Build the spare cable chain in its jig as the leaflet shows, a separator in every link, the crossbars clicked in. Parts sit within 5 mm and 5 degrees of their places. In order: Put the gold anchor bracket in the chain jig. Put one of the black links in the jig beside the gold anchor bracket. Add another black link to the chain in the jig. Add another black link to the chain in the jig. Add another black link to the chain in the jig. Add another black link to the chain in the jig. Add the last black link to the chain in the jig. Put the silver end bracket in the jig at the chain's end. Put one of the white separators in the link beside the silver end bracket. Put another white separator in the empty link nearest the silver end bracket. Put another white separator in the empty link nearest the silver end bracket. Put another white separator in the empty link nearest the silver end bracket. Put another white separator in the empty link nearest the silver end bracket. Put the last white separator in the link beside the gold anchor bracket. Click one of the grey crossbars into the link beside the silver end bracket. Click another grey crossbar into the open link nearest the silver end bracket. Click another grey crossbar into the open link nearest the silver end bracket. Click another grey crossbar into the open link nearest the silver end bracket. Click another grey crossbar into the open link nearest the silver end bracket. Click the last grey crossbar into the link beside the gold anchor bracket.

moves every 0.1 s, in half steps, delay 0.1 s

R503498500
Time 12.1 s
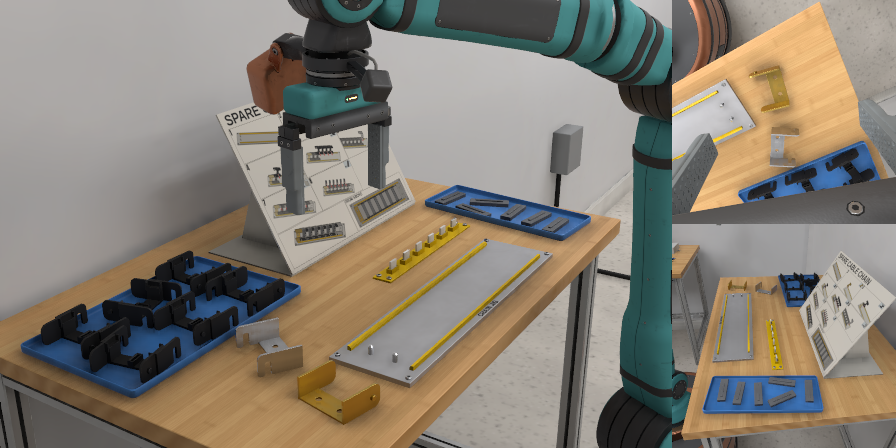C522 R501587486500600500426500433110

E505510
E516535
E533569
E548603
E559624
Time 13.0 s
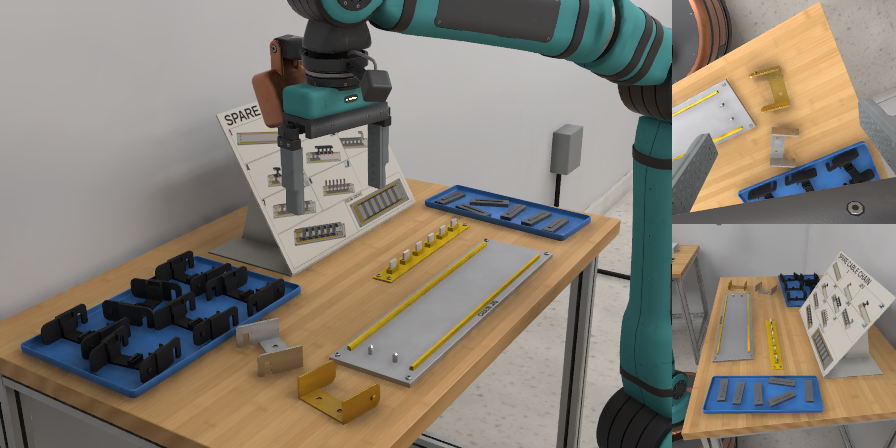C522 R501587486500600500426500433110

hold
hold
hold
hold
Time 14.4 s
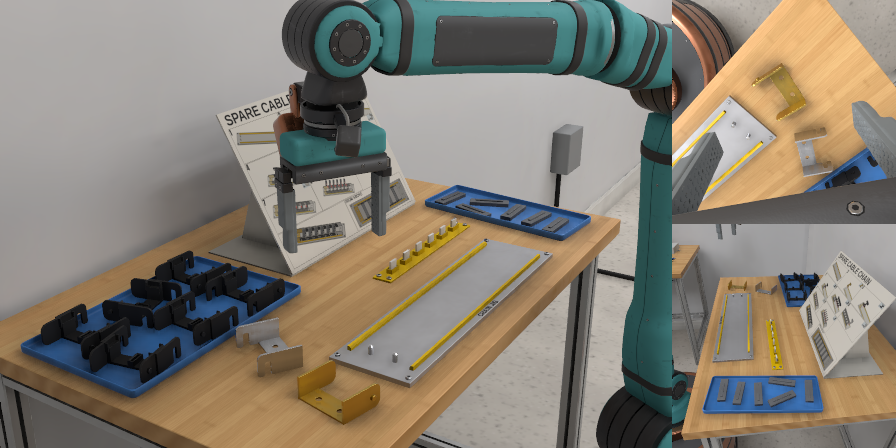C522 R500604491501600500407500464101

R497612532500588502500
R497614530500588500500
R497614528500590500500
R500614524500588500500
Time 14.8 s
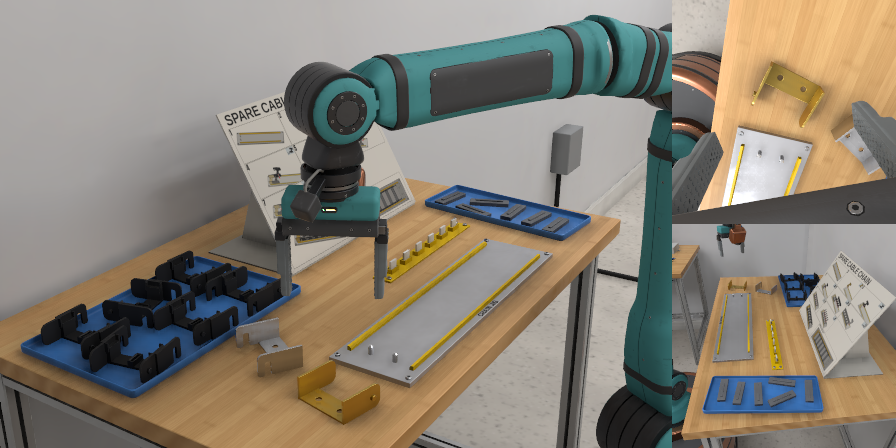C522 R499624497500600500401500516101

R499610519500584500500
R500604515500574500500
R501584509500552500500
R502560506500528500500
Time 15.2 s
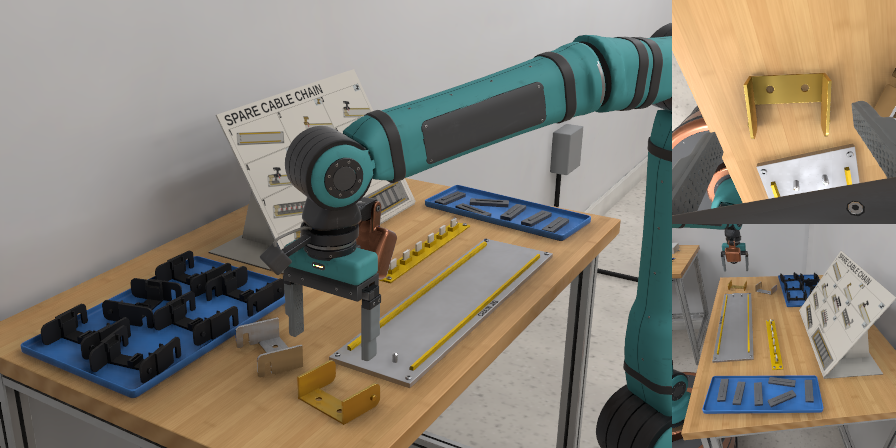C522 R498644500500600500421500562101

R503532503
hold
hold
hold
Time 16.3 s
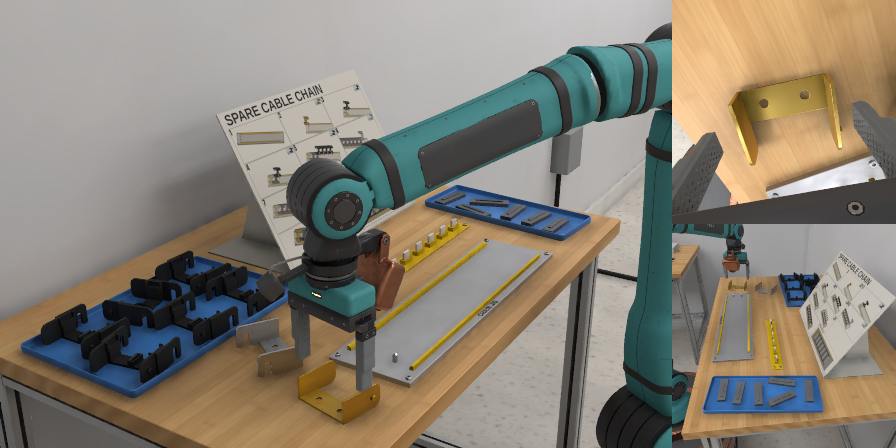C522 R499651501500600500429500571101

R503510500501502501500
R501524501
R501540501
R501546501
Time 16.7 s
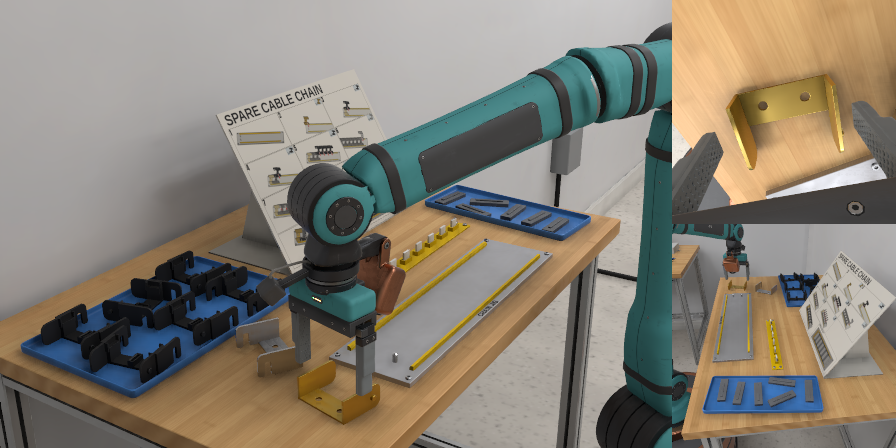C522 R499654501500600500430500571101

R503534500
R503520500
hold
hold
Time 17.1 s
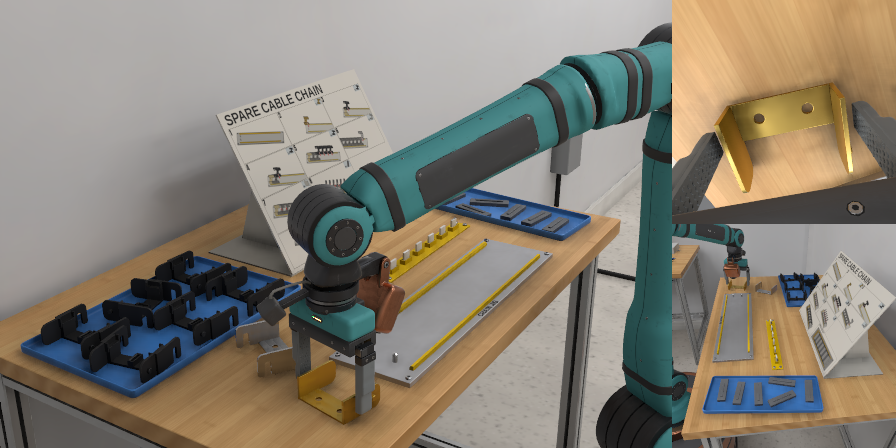C522 R498660501500600500430500571101

hold
R501496499500500500474
hold
hold
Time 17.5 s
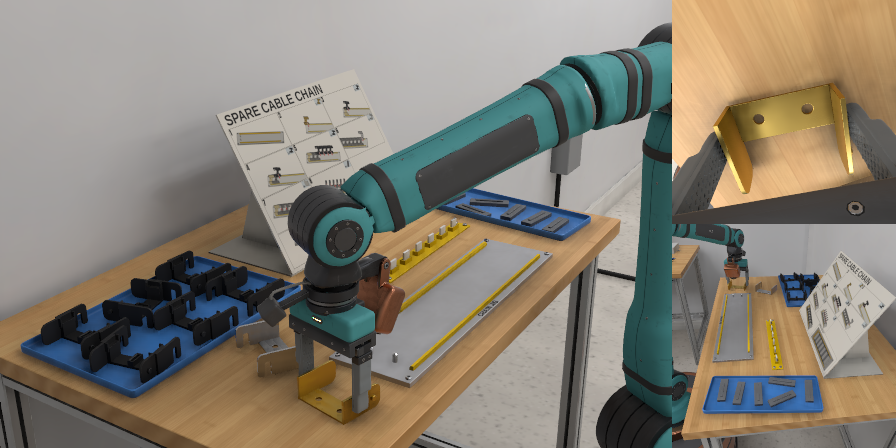C522 R498660501500600500430499571086

hold
R503490500
R503476500
R507456507500498500500
R516438521500494500500
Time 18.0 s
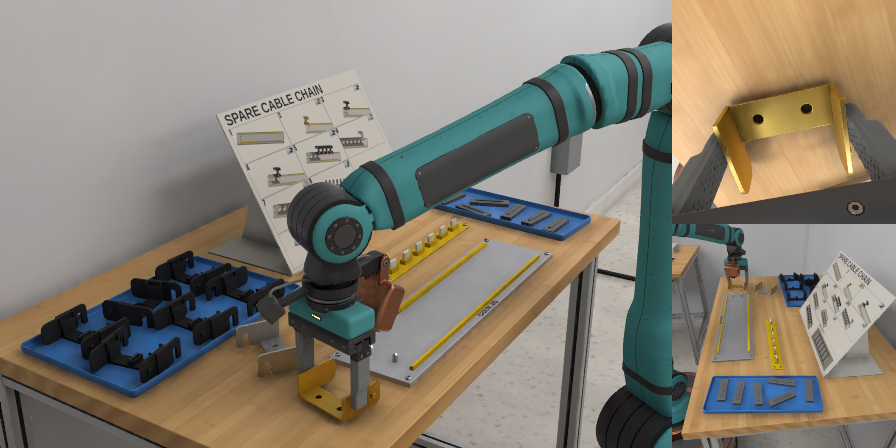C522 R498658501500600500430500571085

R531434542500490500500
R547446566500486500500
R559464584500482500500
R566482595500482500500
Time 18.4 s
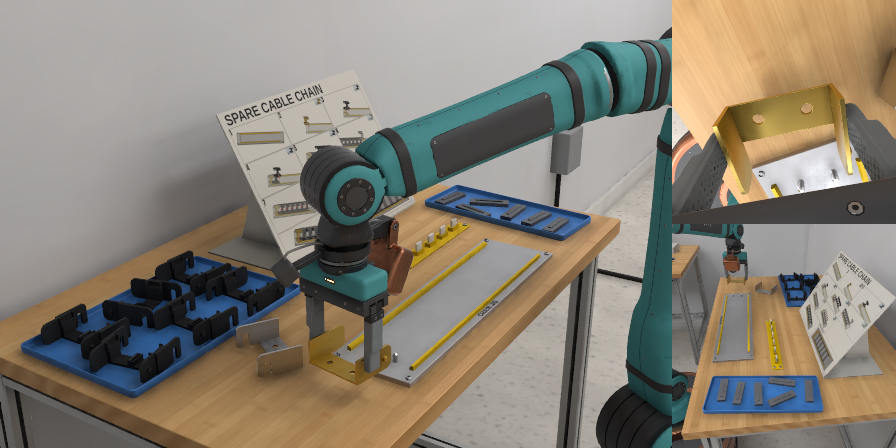C522 R503649509500600500426500567085

R566496594500482500500
R564510590503482500500
R552520573503486500500
R535528547503490500500
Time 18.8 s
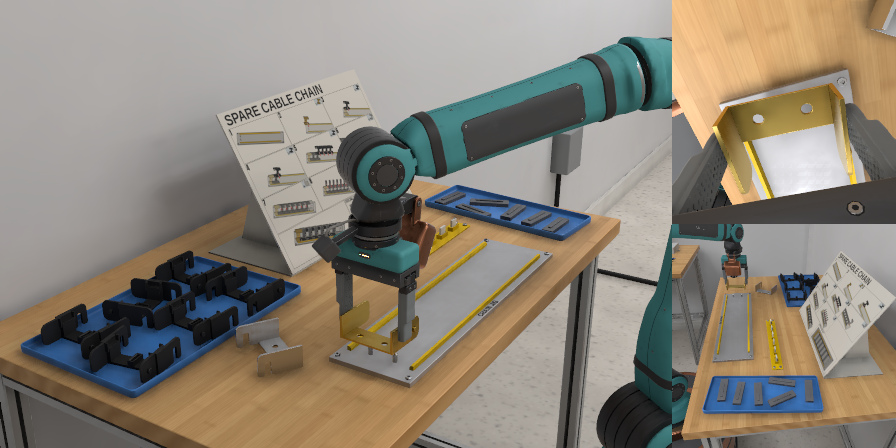C522 R514649524500600500419500558085

R518526522
hold
R503506501
hold
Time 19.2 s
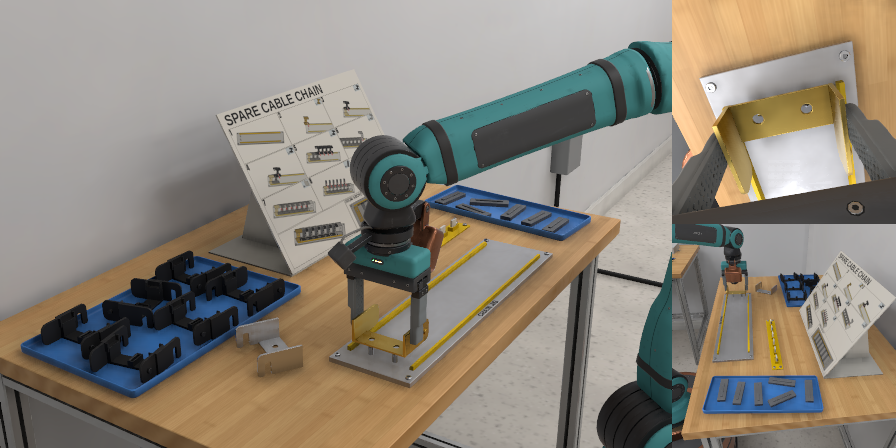C522 R517653529500600500417499556085

hold
hold
R501500502
R501504502499500498500
R501510502
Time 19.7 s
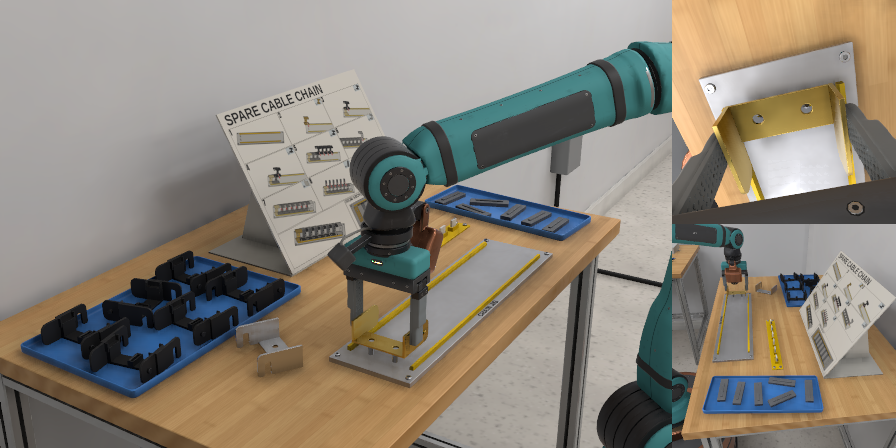C522 R517653529500600500417499556085

R501516502
R503518501
R503518501
R503514501
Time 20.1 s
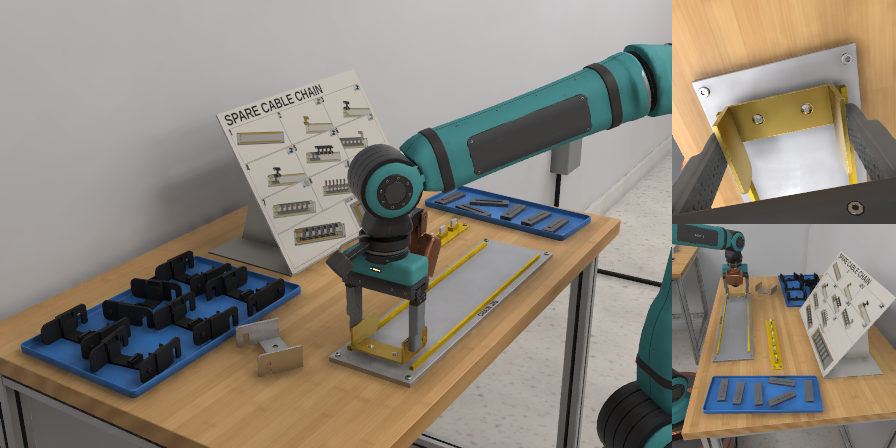C522 R517656529500600500417500556085

R503510501
hold
hold
R502502499500500500516
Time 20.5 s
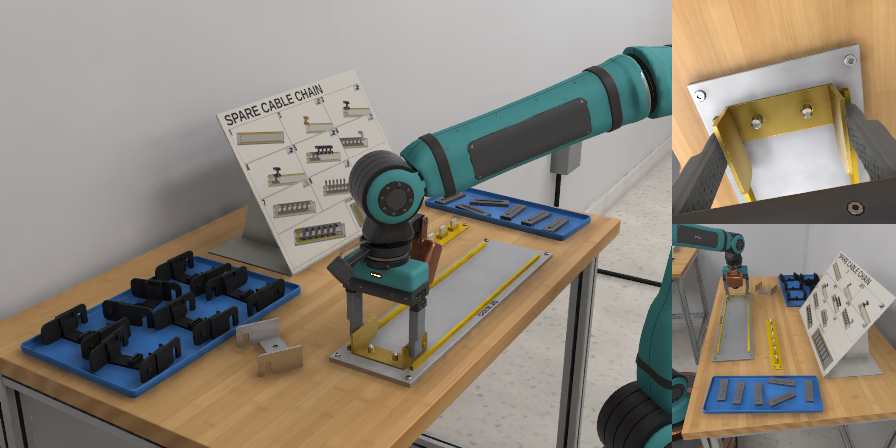C522 R517658529500600500417500556085

hold
hold
hold
R504494499
R503486501
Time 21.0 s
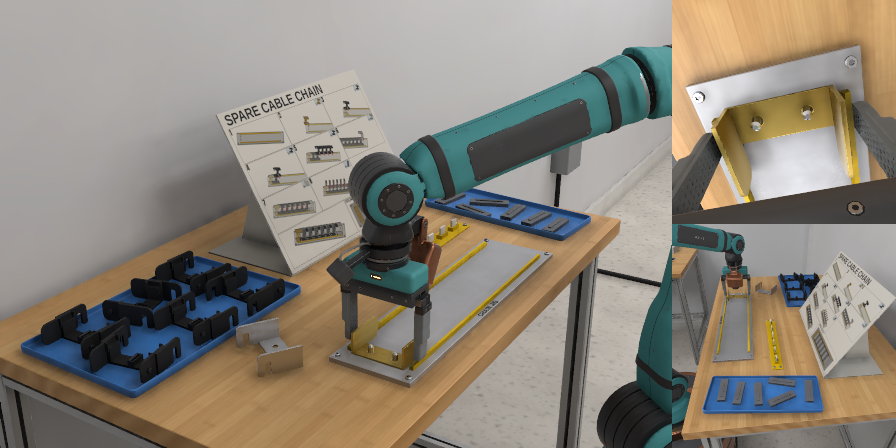C522 R517659529500600500417500556101

R503472501
R503456501
R497446499
R470444499
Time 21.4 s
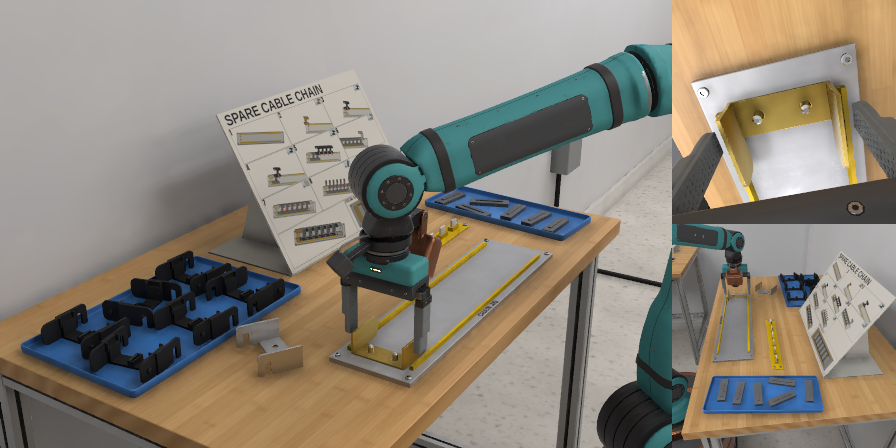C522 R517656529500600500417500556101

R433450497500498500500
R398468496500494500500
R381484495500492500500
R374494497500492500500
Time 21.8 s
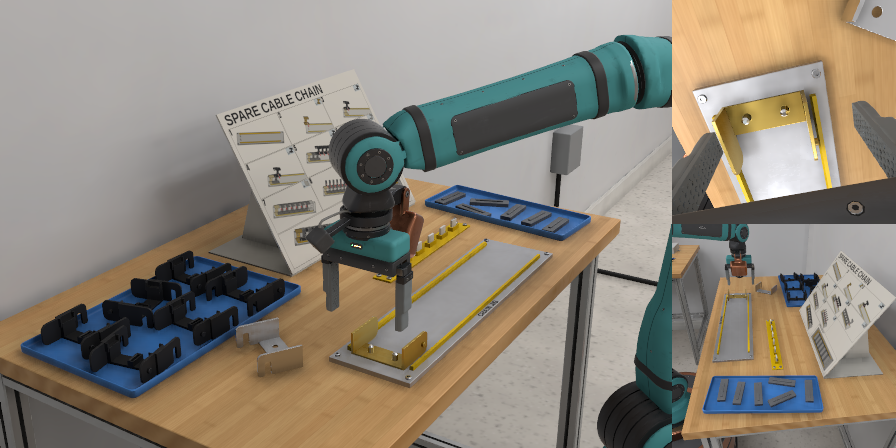C522 R508647529500600500416500555101

R372498496500492500500
R371498497500492500500
R371498496501490502500
R371498497499490503500
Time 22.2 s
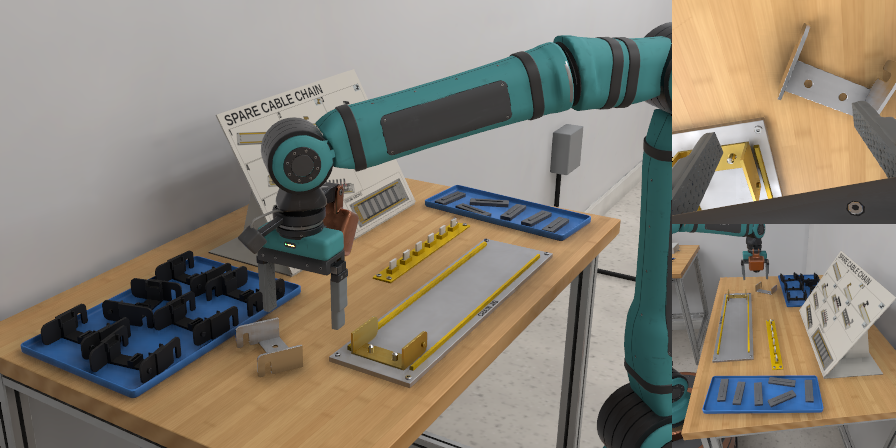C522 R486646528501600500414501551101

R372498497499490503500
R371498498499492503500
R372498497501492502500
R372498496501492502500
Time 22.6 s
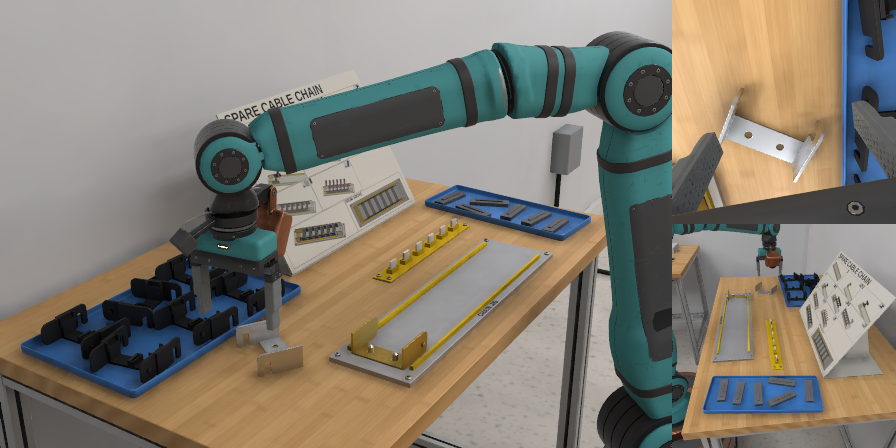C522 R466646528501600500411501546101

R373500496500492500500
R377506497500492500500
R386512498
R415520497501496502500
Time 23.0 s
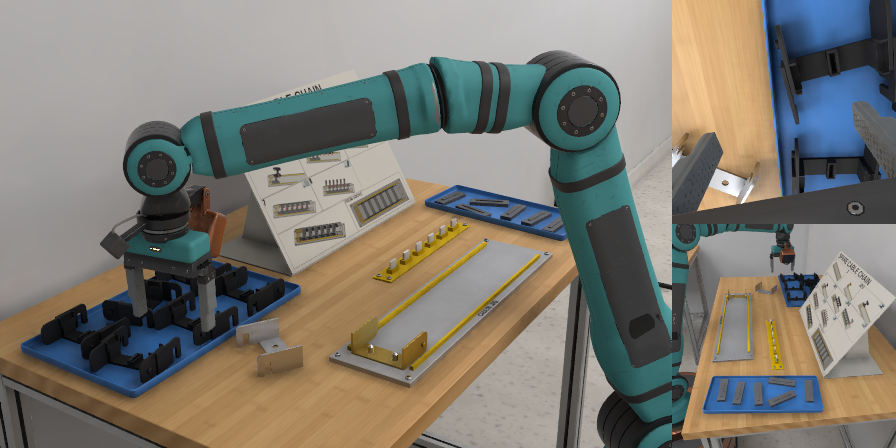C522 R441647527501600500409501541101

R448524497
R480518498499498503500
R494508501
hold
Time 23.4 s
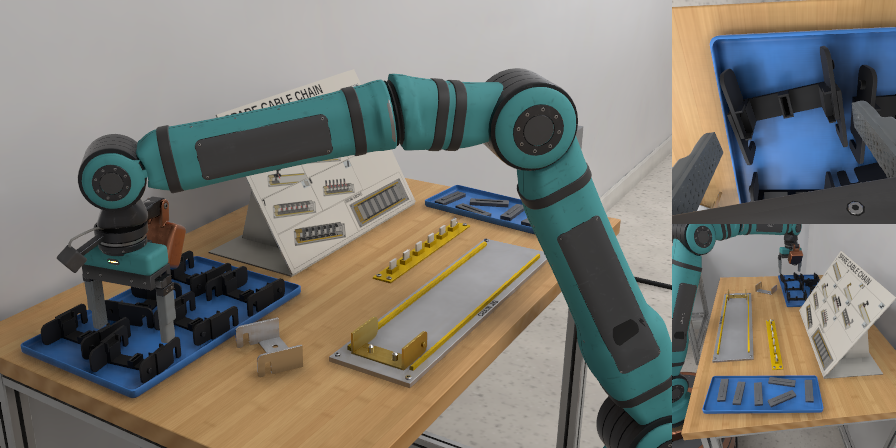C522 R429651527501600500408501539101

hold
hold
R504508498
R506520498
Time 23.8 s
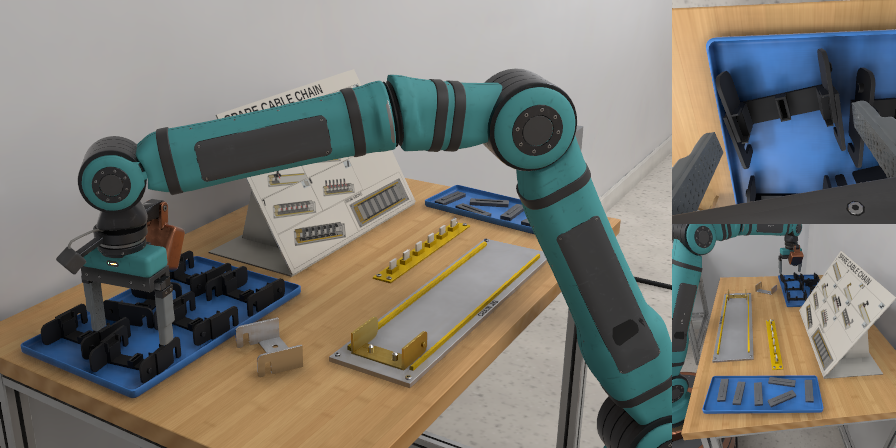C522 R429651527500600500408500539101

R506534498
R504540498
R502530499
R502516499500500500482
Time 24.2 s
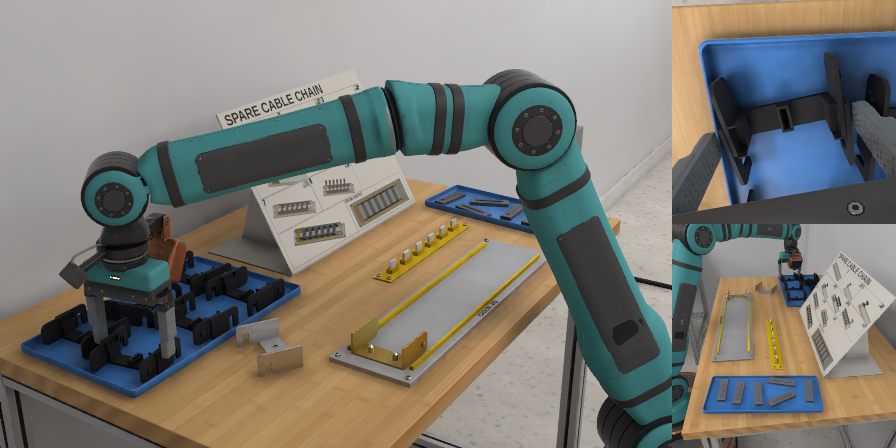C522 R429657527500600500408500539101

R503504501
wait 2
R503498501
R503486501
R503470501
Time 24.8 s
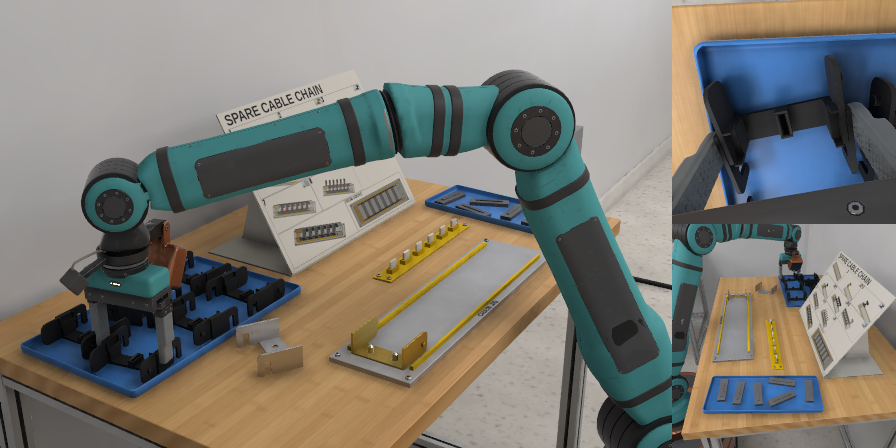C522 R429659527500600500408500539093

R504448498
R509436501501498502500
R541434504501480502500
R576444511500458500500
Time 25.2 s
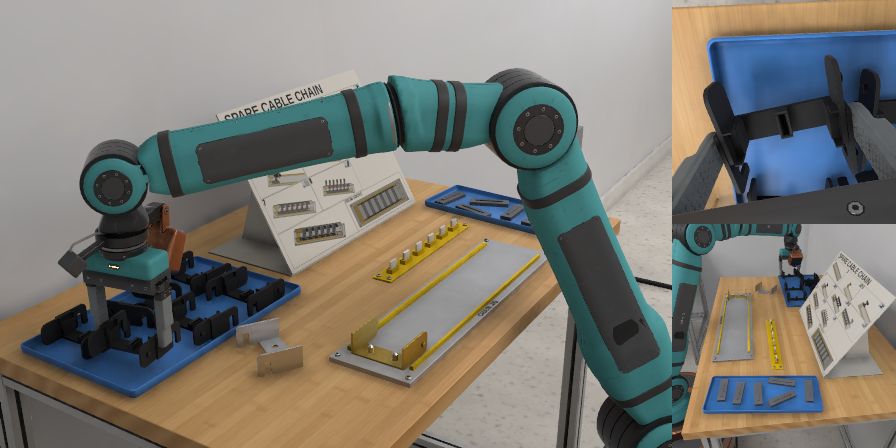C522 R429651527500600500408500539093

R609460515500426500500
R621478518500402500500
R624492518500388500500
R625496519502382500500
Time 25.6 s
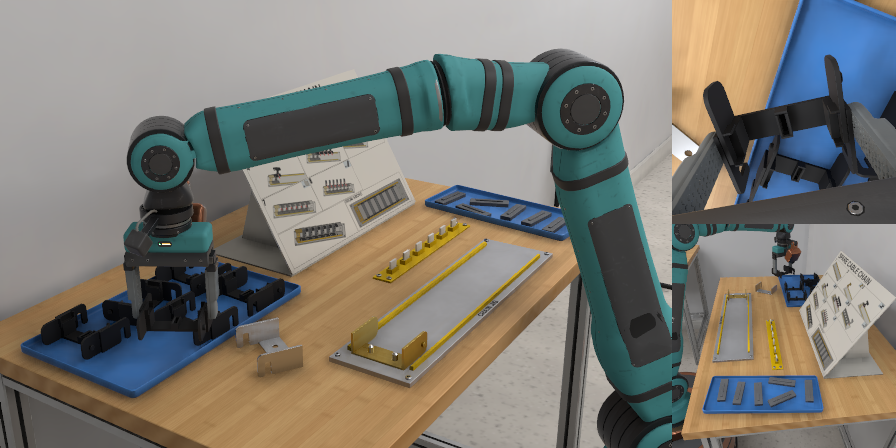C522 R447645529500600500400500495093

R625496519502382500500
R626496519500380500500
R626496519501380498500
R625498518500380500500
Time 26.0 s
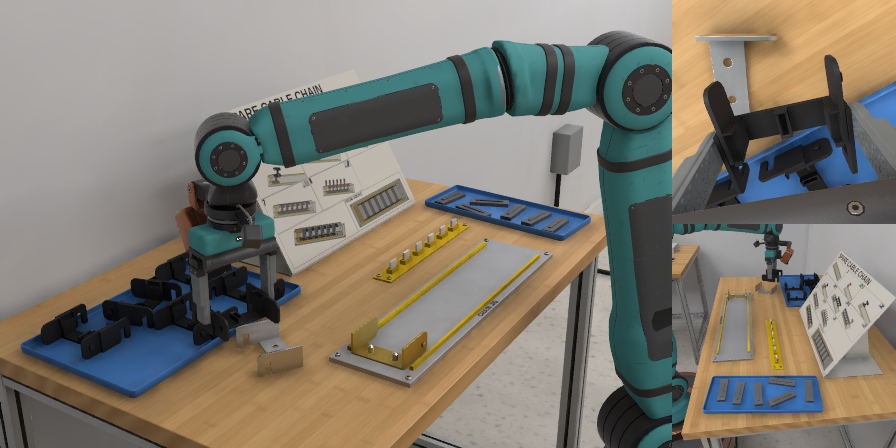C522 R468645532500600500427500432093

R624498518500382500500
R625496519500382500500
R626496519500380500500
R624496519500380498500
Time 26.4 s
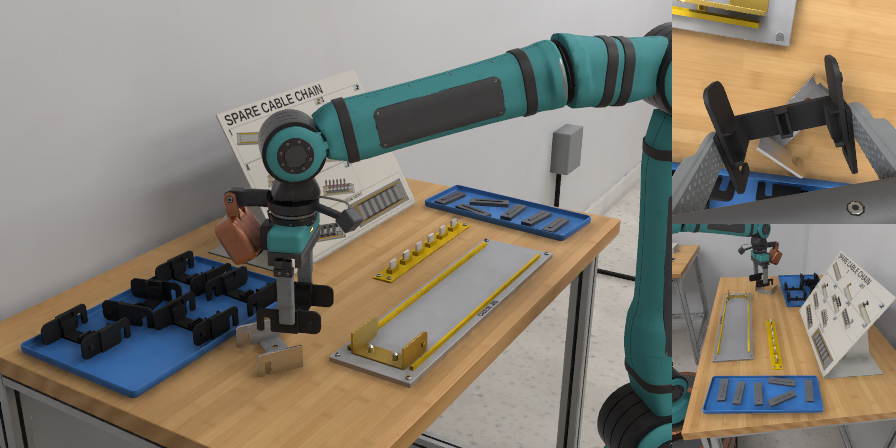C522 R488645536499600500488500401093

R624498517500380498500
R625498517500382498500
R625500518500390500500
R620502519500404500500
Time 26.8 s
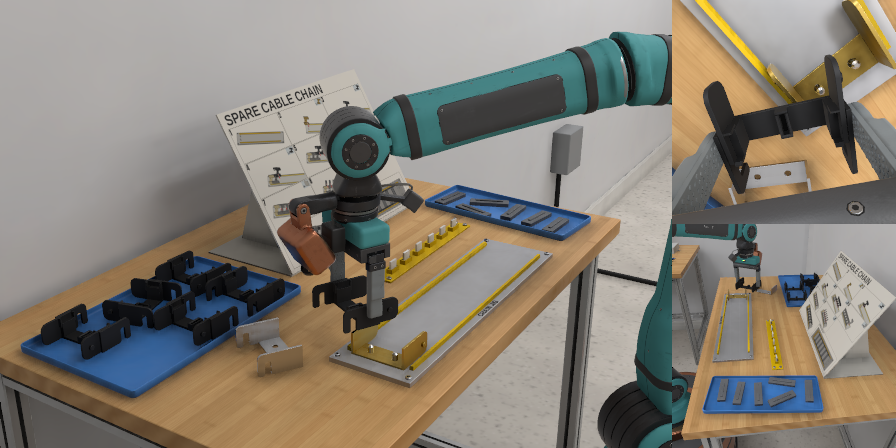C522 R509645539500600500556500417093

R596510515500434500500
R565516510501464499500
R534516504
hold
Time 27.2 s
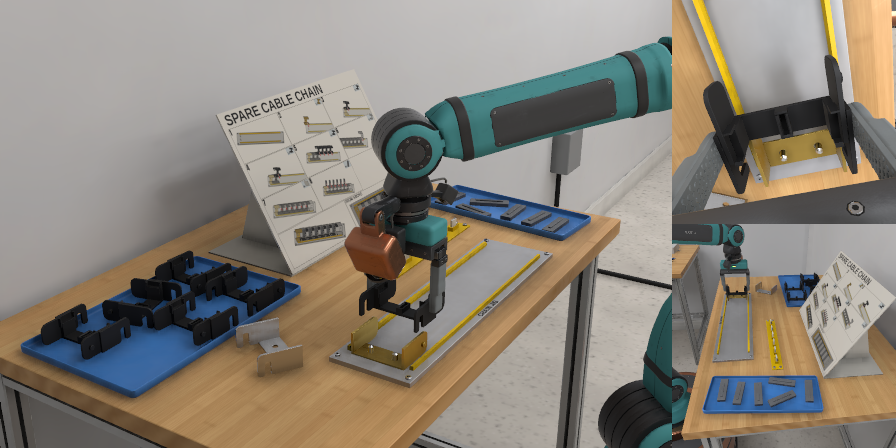C522 R525647541500600500582500443093

hold
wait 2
R500500500498498501500
R500512500
R500526500
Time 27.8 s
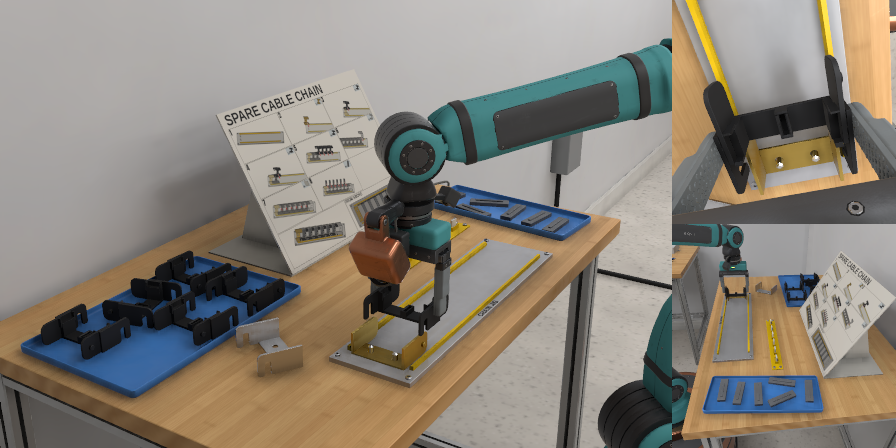C522 R525648541500600500583500444093

R502538499
R502542499
R502538499
R503528501
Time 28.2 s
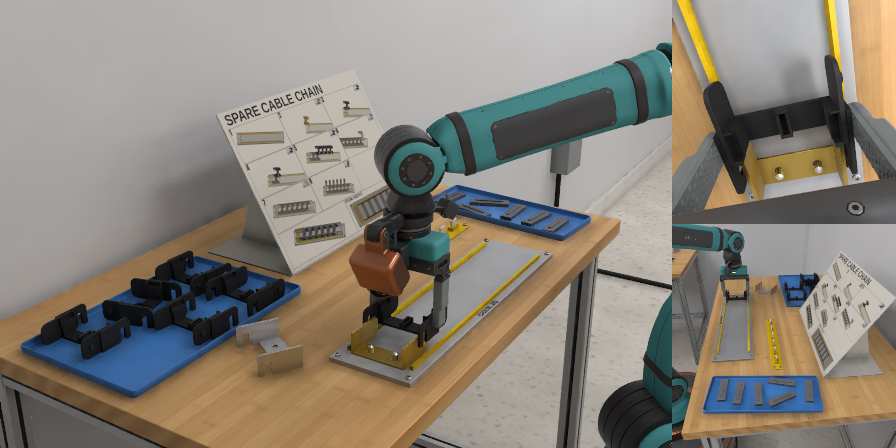C522 R525654541500600500583500445093

R503516501
hold
hold
R502502499500500500510
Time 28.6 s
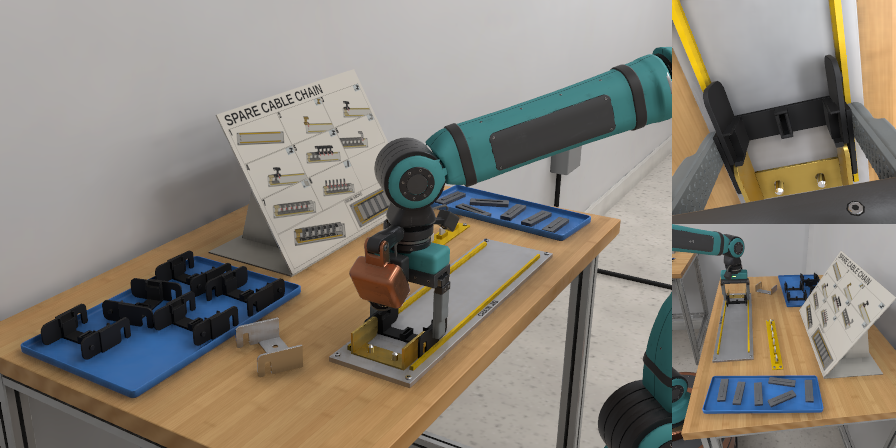C522 R525658542500600500583500445093

R502502499500500500508
hold
hold
R502496499
R502486499
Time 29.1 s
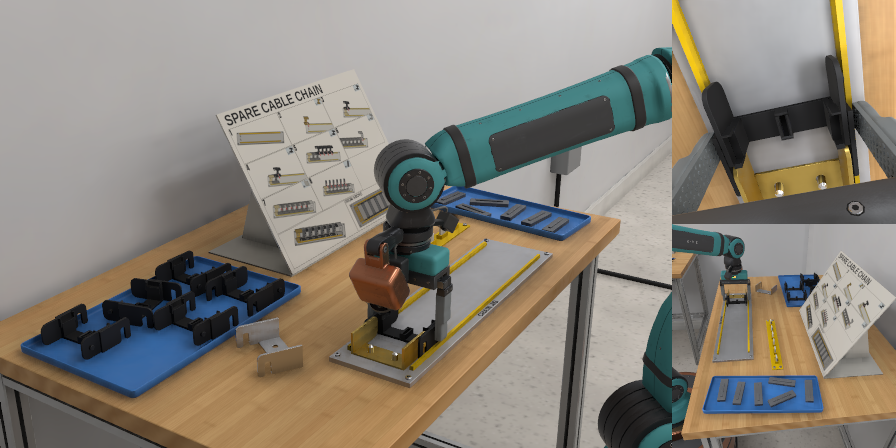C522 R525658542500600500583500444101

R502472499
R502456499
R497446502
R469444518500502500500
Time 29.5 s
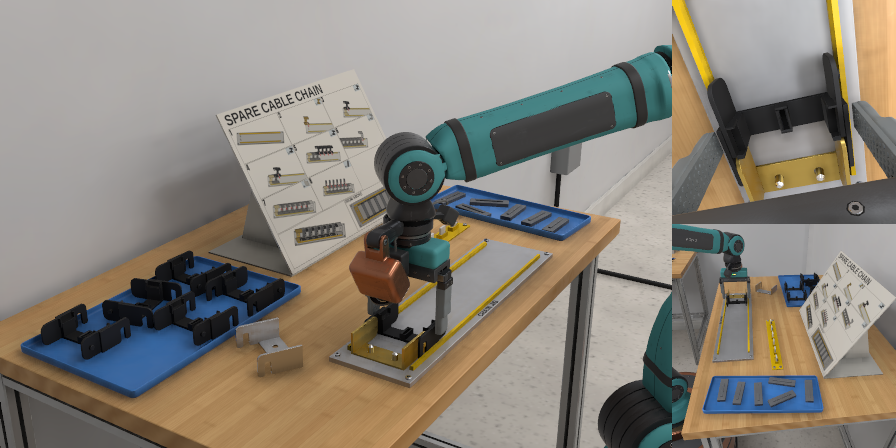C522 R525655541500600500583500445101

R436450538
R404468555500504500500
R387484565
R380494570500504500500
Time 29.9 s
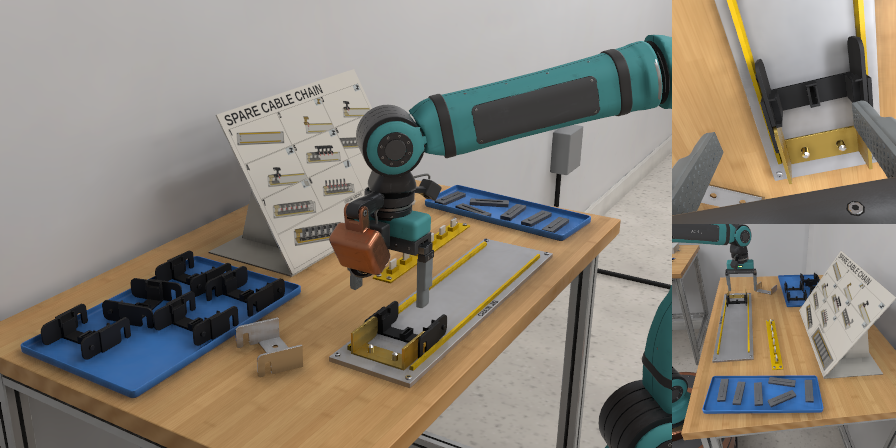C522 R516646546500600500583500444101

R378498573
R378498570501504502500
R377498572503504500500
R379498572503506500500
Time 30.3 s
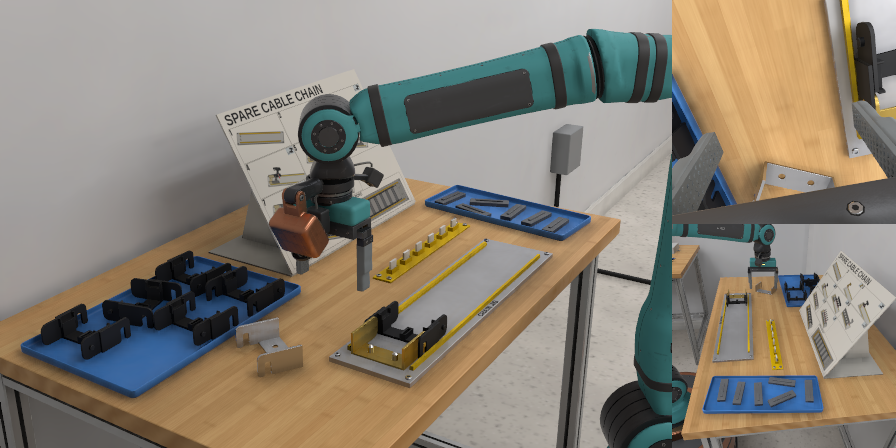C522 R498646557500600499582499442101

R378500571
R382506569501504502500
R392514563
R421524548501502502500
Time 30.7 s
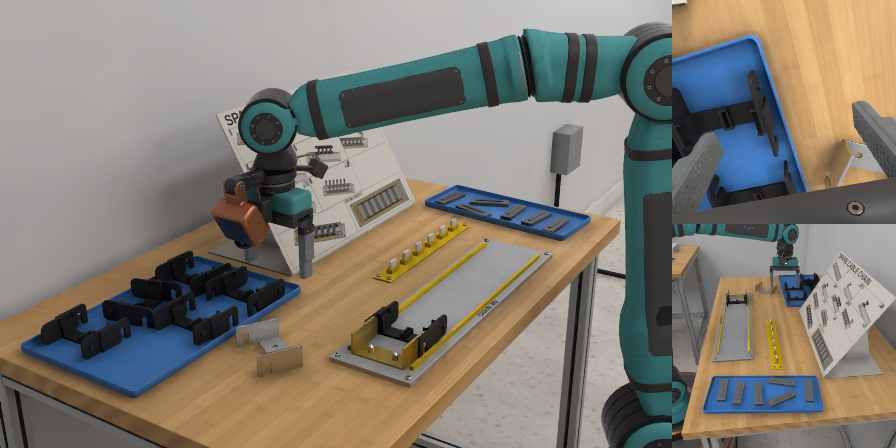C522 R474646570501600500580499440101

R452528529
R480522513
hold
hold
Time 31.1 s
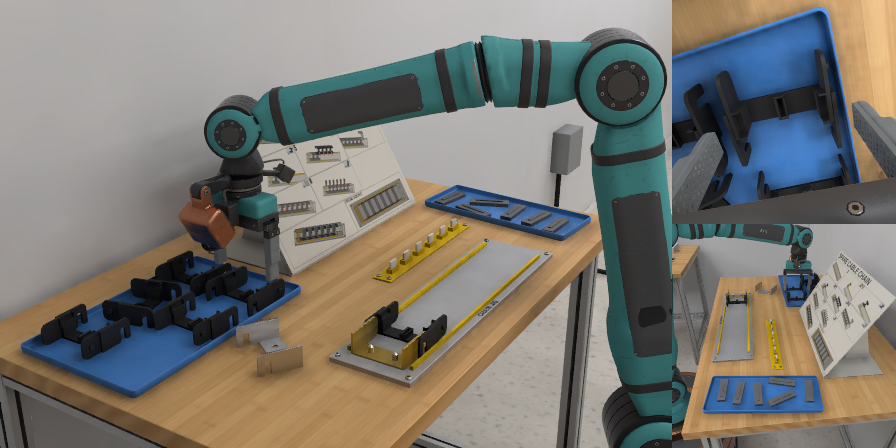C522 R463651577501600500579499439101

hold
hold
R503508500
R503522500
R503536500
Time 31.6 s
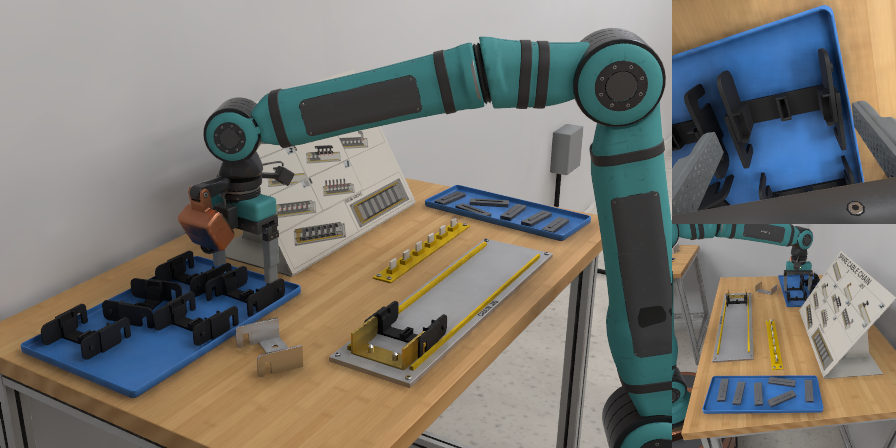C522 R463651577500600500579500439101

R503540500
R502530499
R502516499
hold
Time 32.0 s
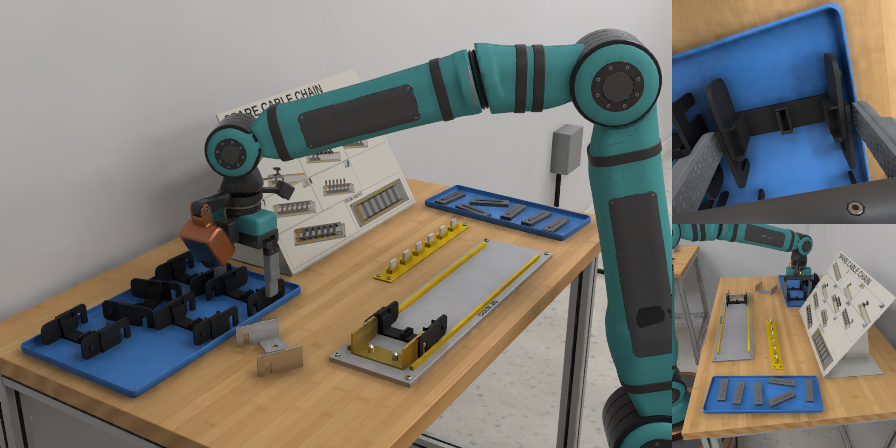C522 R463658577500600500579500439101

hold
R503496500498500501482
hold
hold
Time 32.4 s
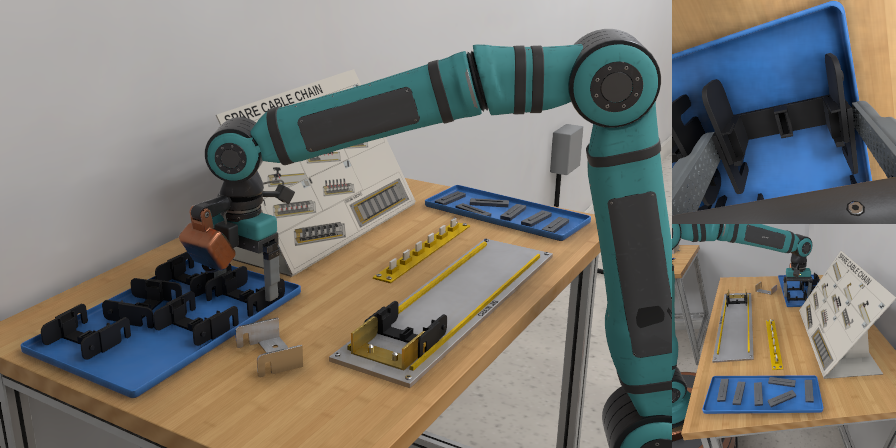C522 R463659577500600500579500439100

R503498500
R503496500
R503484500
R503468500
R503448500
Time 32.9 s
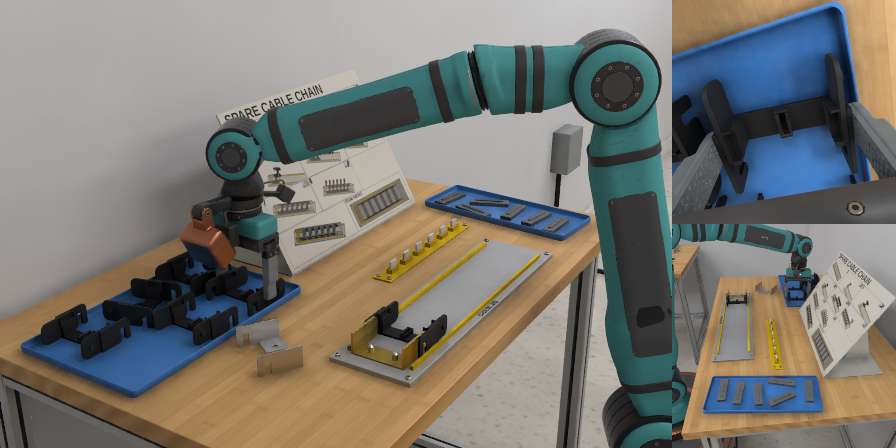C522 R463659577500600499579500439093

R509436498
R534436489
R566446477
R597464468500498500500
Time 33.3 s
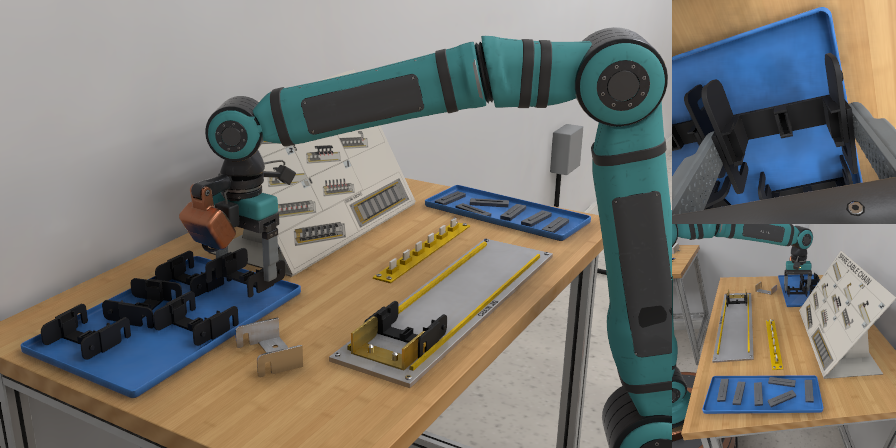C522 R464649577500600499579500439093

R613480463
R619492462500496500500
R621496461
R620496460500496500500
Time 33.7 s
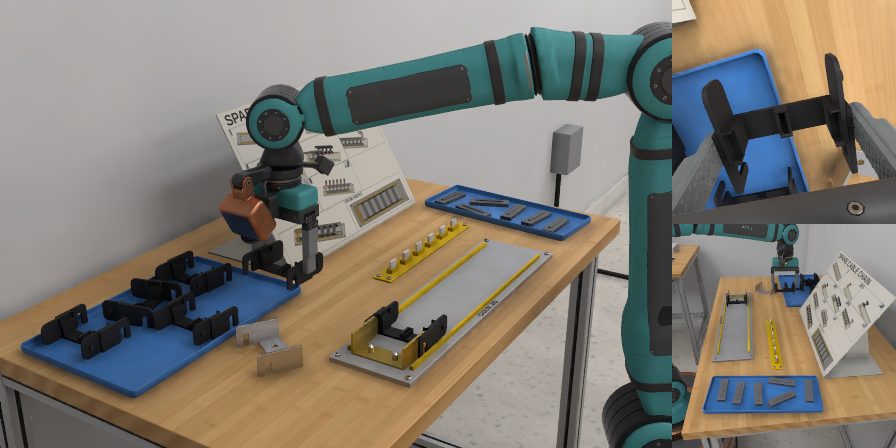C522 R481645571499600500580500440093

R620496461
R620498461500496500500
R622498461
R621498459499496498500
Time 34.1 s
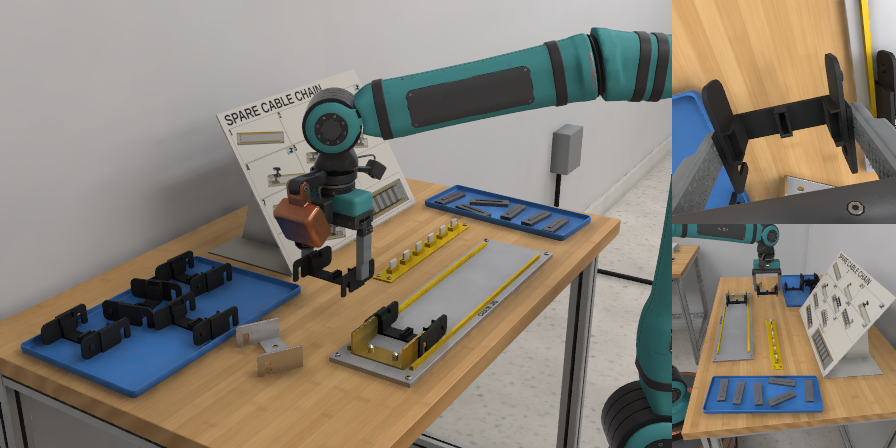C522 R499645565499600500581501441093

R621498460499496498500
R617500461
R609504464
R584510471500498500500
